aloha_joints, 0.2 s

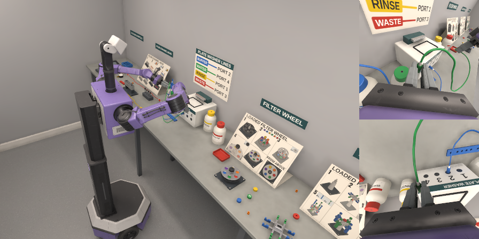R joints 121 31 62 103 73 75 -138, 555 -87 190, 37 4 -93, -11 99 0, 14. L joints 103 81 72 115 118 24 -44, 571 232 238, 65 -67 -37, -72 -69 -1, 14. Torso joints 781. Base. Camera -255 -1339 1108, 43 71 -56, 87 -49 5
[1.803, 1.421, 1.264, 2.008, 2.067, 0.423, -0.769, 0.15, 2.112, 0.537, 1.086, 1.794, 1.275, 1.307, -2.403, 0.15, 0.781, 0.000, 0.000, 0.000]

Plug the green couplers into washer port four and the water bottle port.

[1.791, 1.422, 1.246, 2.033, 2.048, 0.383, -0.743, 0.00, 2.084, 0.530, 1.073, 1.804, 1.248, 1.276, -2.363, 0.00, 0.781, 0.000, 0.000, 0.000]
